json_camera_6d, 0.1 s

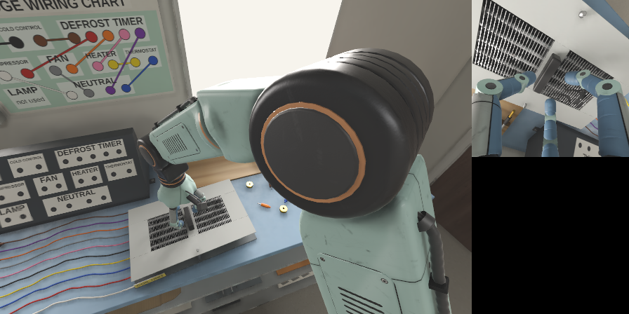R -150 160 599, -1 72 69, -92 26 -28, 46, tips 0 -31 147, 26 16 147, -27 15 147. Base. Camera 633, 0 -72 -69
{"arm": {"position": [-0.150, 0.160, 0.599], "rotation": [0.385, 0.641, -0.664, -0.923, 0.263, -0.282], "gripper": 0.046, "thumb": [0.000, -0.031, 0.147], "index": [0.026, 0.016, 0.147], "middle": [-0.027, 0.015, 0.147]}, "base": [0.000, 0.000, 0.000]}

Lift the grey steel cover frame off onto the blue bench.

{"arm": {"position": [-0.150, 0.161, 0.600], "rotation": [0.386, 0.640, -0.664, -0.922, 0.262, -0.284], "gripper": 0.040, "thumb": [0.000, -0.026, 0.147], "index": [0.022, 0.013, 0.147], "middle": [-0.023, 0.013, 0.147]}, "base": [0.000, 0.000, 0.000]}
